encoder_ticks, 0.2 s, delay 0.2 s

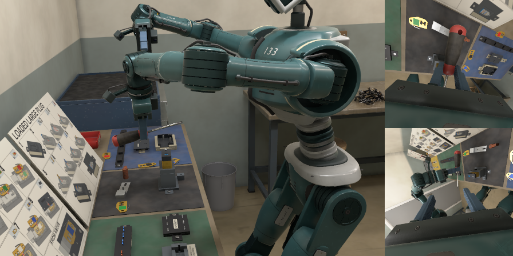R joints 107 63 -87 96 -35 72 34, 451 -176 366, 1 83 -56, 0 -56 -83, 69. L joints 103 23 -100 92 -73 70 70, 472 8 183, 1 -27 -96, 7 -96 27, 26. Torso joints 425. Base. Camera 451 1126 554, -10 -94 -31, -99 12 -4
3261,2764,1053,3141,1649,2870,2439,69,3217,2310,905,3095,1220,2843,2844,26,425,0,0,2048

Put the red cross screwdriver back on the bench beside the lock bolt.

3261,2764,1053,3141,1650,2870,2439,69,3238,2251,832,3054,1207,2878,3175,0,425,0,0,2048
